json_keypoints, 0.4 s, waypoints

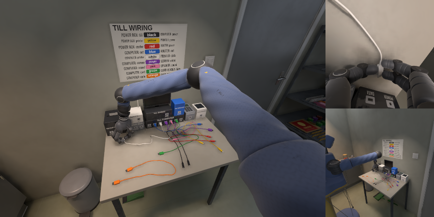R 854 43 816, -1 16 -99, -41 90 15, 6, tips 0 -14 158, 15 12 161, -15 16 162. Base. Head -17 32. Camera 144 -29 1496, 81 -25 -54, -29 -96 0
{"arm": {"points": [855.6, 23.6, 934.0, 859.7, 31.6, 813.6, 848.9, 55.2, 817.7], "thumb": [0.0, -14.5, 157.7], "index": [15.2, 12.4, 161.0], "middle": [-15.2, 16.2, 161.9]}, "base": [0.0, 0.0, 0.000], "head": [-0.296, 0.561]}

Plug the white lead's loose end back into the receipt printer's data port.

{"arm": {"points": [854.9, 23.9, 931.7, 857.5, 33.8, 811.7, 849.2, 51.8, 814.7], "thumb": [0.0, -4.5, 151.2], "index": [15.2, 2.7, 155.0], "middle": [-15.2, 4.7, 154.6]}, "base": [0.0, 0.2, 0.001]}
